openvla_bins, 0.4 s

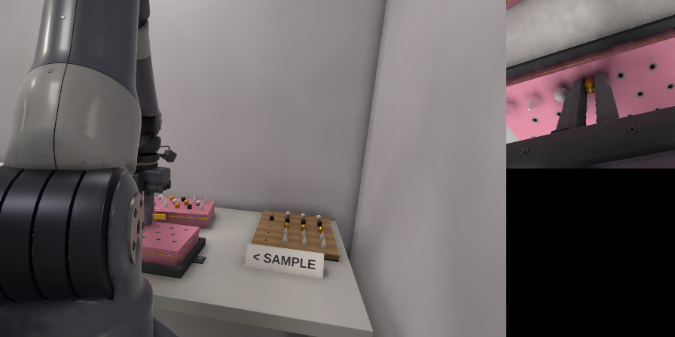R -250 115 642, -6 98 20, 98 10 -15, 13. Base. Camera 1174, 6 -98 -19

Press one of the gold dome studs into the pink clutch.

128 124 127 128 128 128 0 128 128 128
